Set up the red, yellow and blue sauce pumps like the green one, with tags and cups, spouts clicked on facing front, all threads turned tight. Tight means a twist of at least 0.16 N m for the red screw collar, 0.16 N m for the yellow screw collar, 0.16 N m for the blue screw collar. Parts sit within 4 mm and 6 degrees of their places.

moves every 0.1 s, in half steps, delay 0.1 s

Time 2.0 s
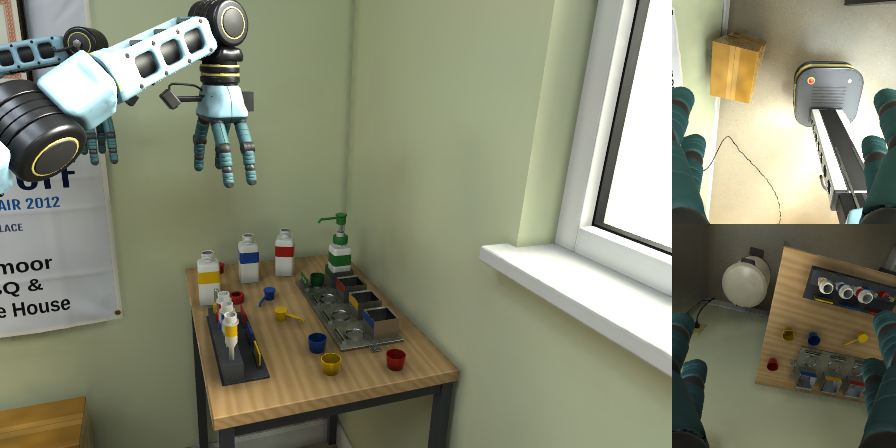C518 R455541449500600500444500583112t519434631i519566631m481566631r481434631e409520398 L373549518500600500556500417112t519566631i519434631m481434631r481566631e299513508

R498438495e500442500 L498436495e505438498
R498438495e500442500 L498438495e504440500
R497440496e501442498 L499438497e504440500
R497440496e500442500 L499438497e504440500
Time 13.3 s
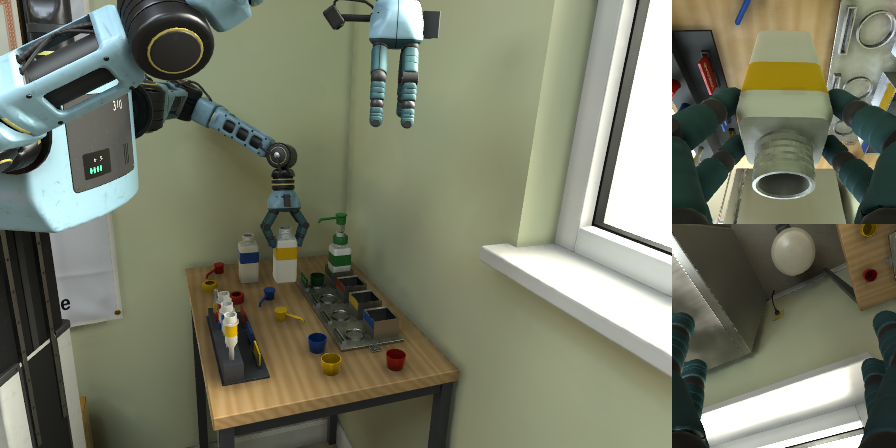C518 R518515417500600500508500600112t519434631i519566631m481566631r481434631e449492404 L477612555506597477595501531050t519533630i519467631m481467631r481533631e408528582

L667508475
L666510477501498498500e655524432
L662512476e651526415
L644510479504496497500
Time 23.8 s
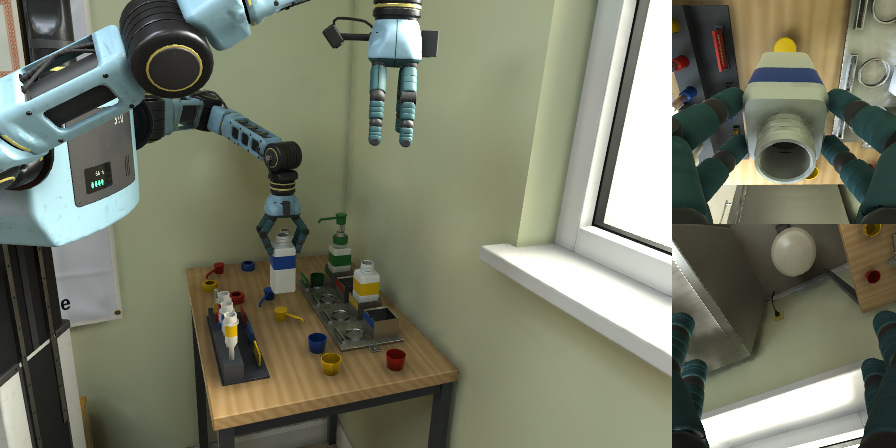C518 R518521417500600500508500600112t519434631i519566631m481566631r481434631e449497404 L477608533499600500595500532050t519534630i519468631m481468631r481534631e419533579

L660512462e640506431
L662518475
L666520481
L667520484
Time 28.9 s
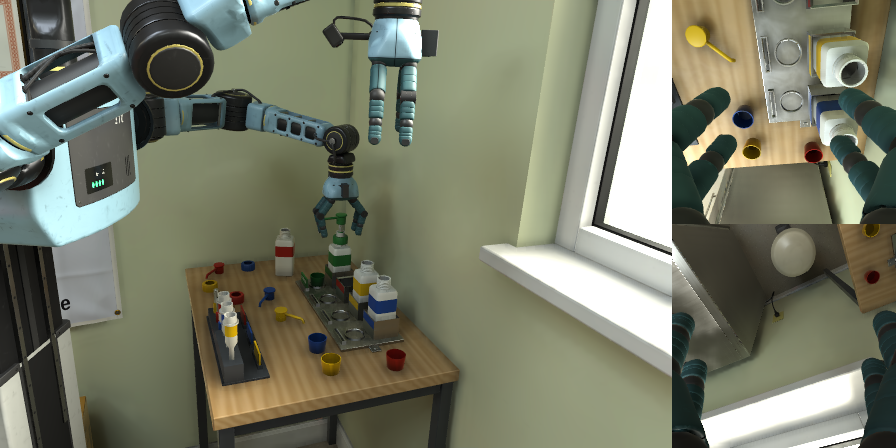C518 R518520417500600500508500600112t519434631i519566631m481566631r481434631e449497404 L500597546502600499597499523069t519543631i519457631m481457631r481542631e428531575

L377502618501516503500
L389514629501516503500
L404526639501514503500
L419538645501514503500
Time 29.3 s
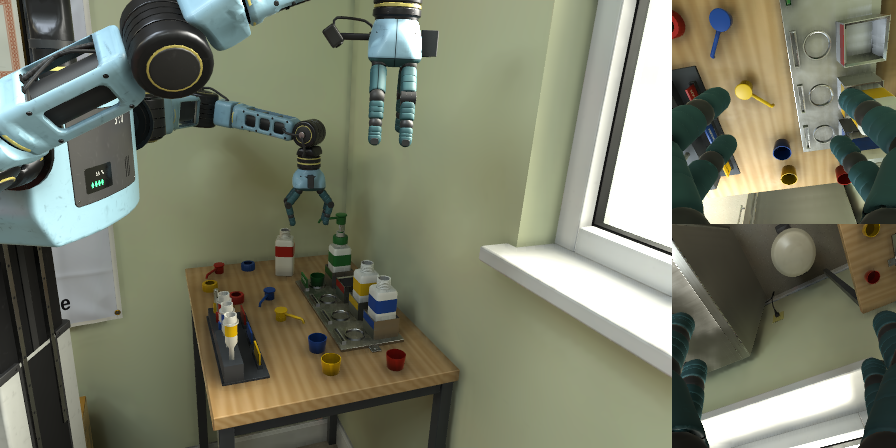C518 R518520417500600500508500600112t519434631i519566631m481566631r481434631e449497404 L481599566501600499599499514069t519543631i519457631m481457631r481542631e406532582

L433548648502514501500
L445556647502514501500e463506501
Re502502501 L452562651502514501500e484508501
L457564651502514501500
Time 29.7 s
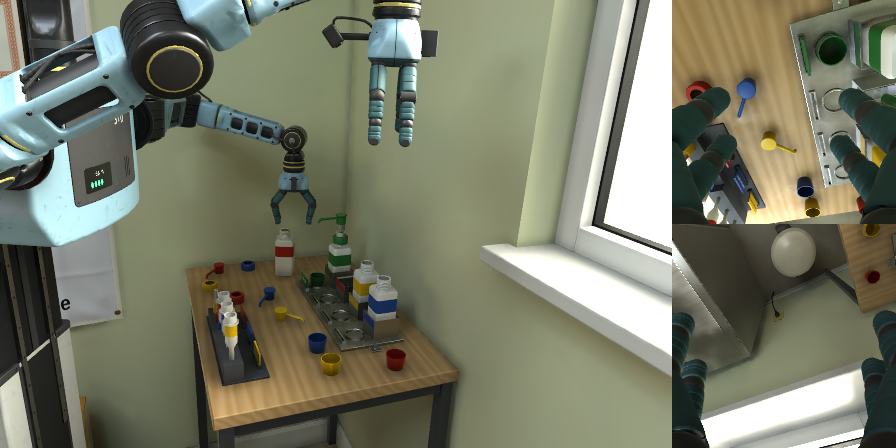C518 R518520417500600500508500600112t519434631i519566631m481566631r481434631e449498404 L472608591500600499600500506069t519543631i519457631m481457631r481542631e398532582

L459560643503512499500
L463550623503512499500
L473534590
L484518552
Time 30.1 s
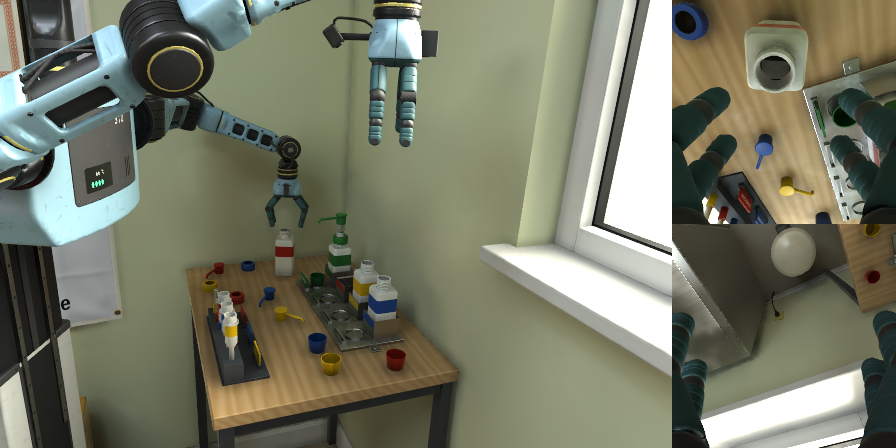C518 R518520417500600500508500600112t519434631i519566631m481566631r481434631e449497403 L466617612500600498600500500069t519543631i519457631m481457631r481542631e401533582

hold
hold
L498498499503500499500
hold
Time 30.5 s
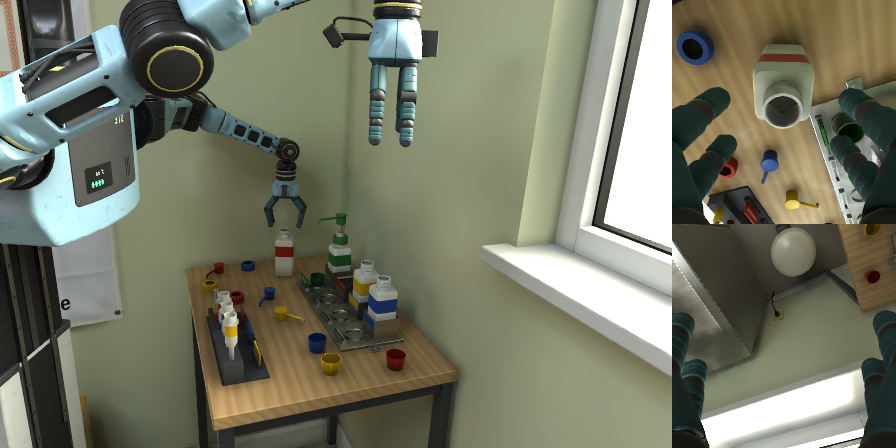C518 R518520417500600500508500600112t519434631i519566631m481566631r481434631e449497403 L465618615500600499600500499069t519543631i519457631m481457631r481542631e402533582

hold
L497520496
L496540495500502500500
L496556495
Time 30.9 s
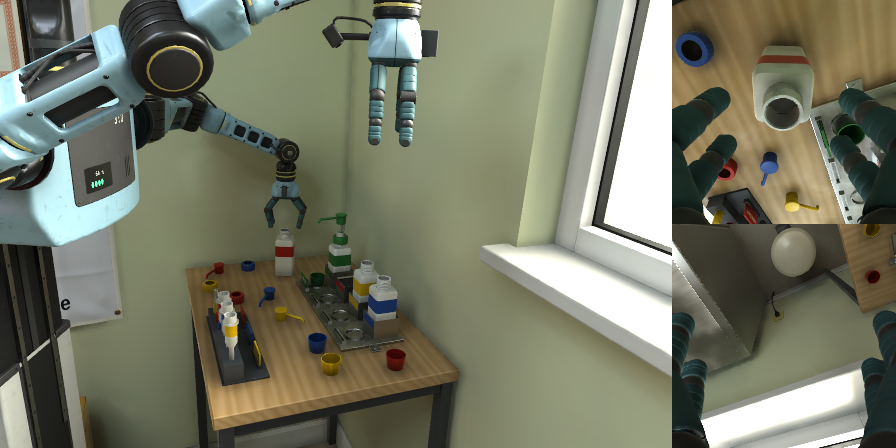C518 R518520417500600500508500600112t519434631i519566631m481566631r481434631e449497403 L465620615500600500600500499069t519543631i519457631m481457631r481542631e403533582

L496560495
L496558495
L497550496t500494500i500506500m500506500r500495500
L497534496t500489500i500511500
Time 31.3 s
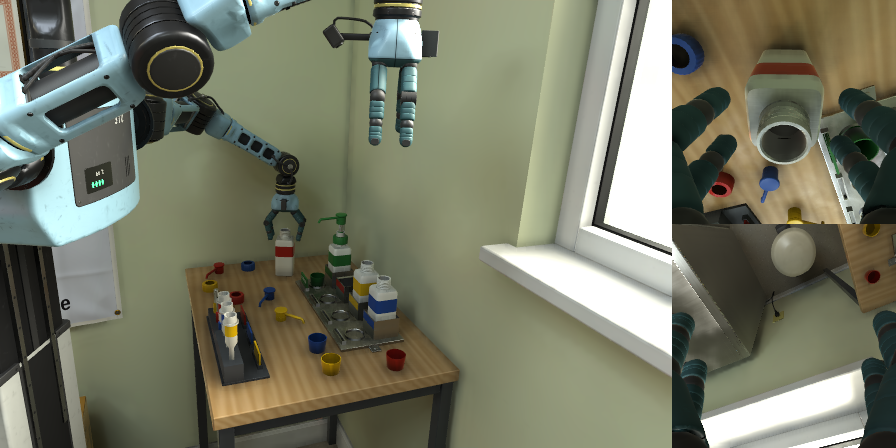C518 R518520417500600500508500600112t519434631i519566631m481566631r481434631e449497403 L465630615500600500600500498068t519542631i519458631m481458631r481542631e408535582

L496518498i500505500r500495500
L496506498t500495500i500505500m500505500r500495500
Lt500500499i500501500m500505500r500495500
Lt500501500i500501500m500505500r500495500
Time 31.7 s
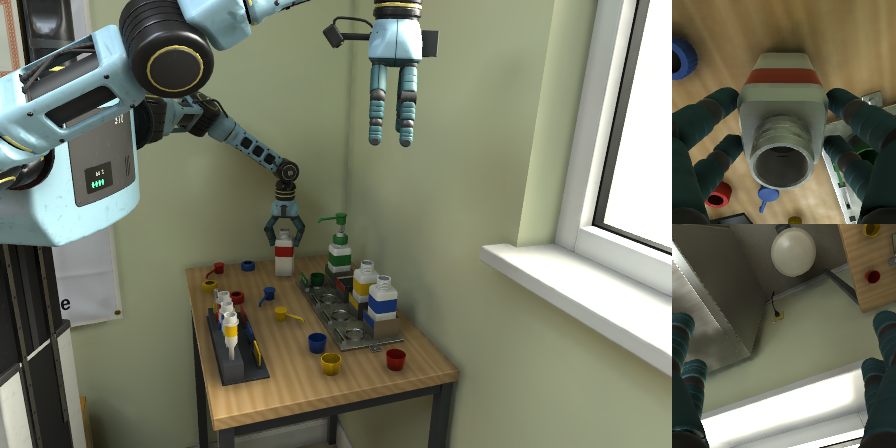C518 R518520417500600500508500600112t519434631i519566631m481566631r481434631e449497403 L465633615500600500600500498054t519534631i519464631m481464631r481536631e410535581

Lt500491499i500512499m500511499r500489499
Lt500482496i500524494m500523495r500477495
L499498497t500476493i500534489m500533490r500467490
Li500533490r500469490
Lt500481495i500530491m500529491r500473492
Lt500483496i500527493m500526493r500477494
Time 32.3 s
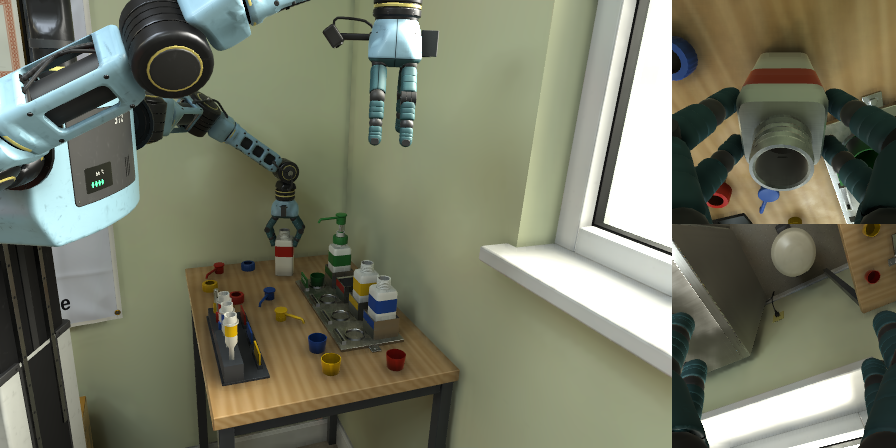C518 R518520417500600500508500600112t519434631i519566631m481566631r481434631e449497403 L465633615500600500600500498050t519532630i519466631m481466631r481532631e410535581

Lt500485497i500524494m500523494r500480495
L496490498t500486497i500522495m500521495r500481496
L497480494500502500500t500487497i500521495r500482496
L498456470500512500500t500487498m500520496
L499436438500522500500t500486498i500522495m500521495r500481496
L498428400501536498500t500485497i500524494m500523494r500479495
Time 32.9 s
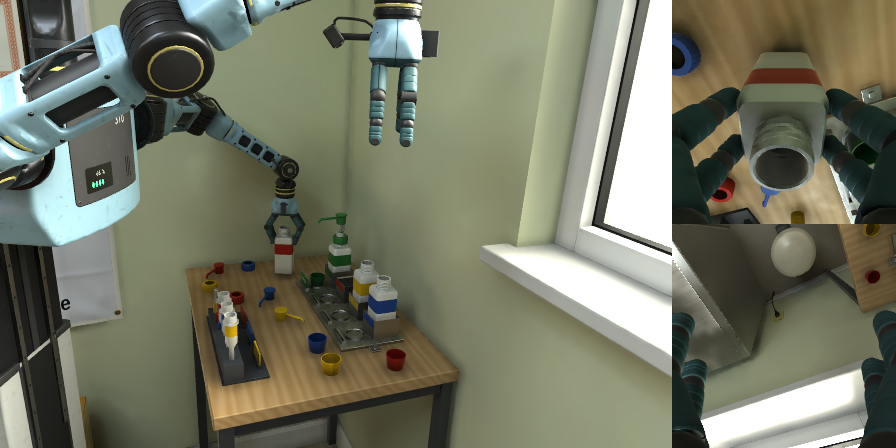C518 R518520417500600500508500600112t519434631i519566631m481566631r481434631e449497403 L465628611500600500600500493050t519532631i519466631m481466631r481533631e405534582

L497434372501544498500e433492503
L501442356500550500500e450498501
Re501504503 L508450348500554500500m500522495
L526454351499560502500
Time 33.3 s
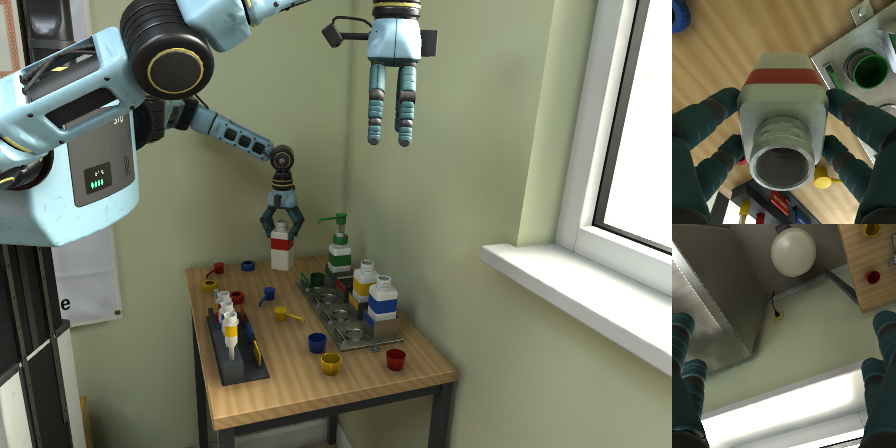C518 R517520417500600500508500600112t519434631i519566631m481566631r481434631e449498404 L465618590500600501594500467050t519532631i519466631m481466631r481533631e395532582

L548458361497566501500
L584466384497572501500i500523495r500480496
L614478413497574501500
L639490451497570501500
